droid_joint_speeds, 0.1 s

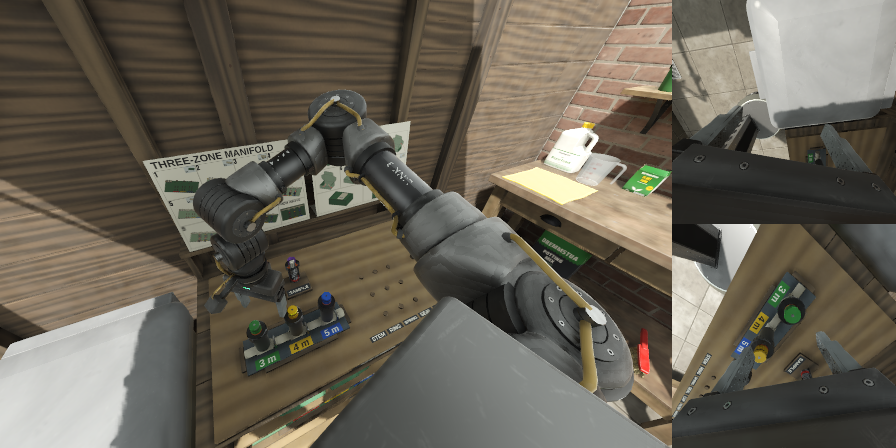R joints 106 16 -110 118 -69 7 66, 443 -113 204, 0 0 -100, 83 56 1, 86. L joints 140 46 -132 121 -72 27 -151, 440 356 345, 0 0 -100, 80 -60 0, 110. Torso joints 816. Base. Camera 114 -54 693, 58 -51 -64, -66 -75 0

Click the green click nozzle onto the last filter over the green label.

[0.24, 0.59, 0.00, 0.29, -0.13, 0.16, -0.31, 0.00, 0.01, 0.03, -0.01, 0.01, -0.01, -0.01, -0.02, 0.00, 0.000, 0.000, 0.000, 0.00]
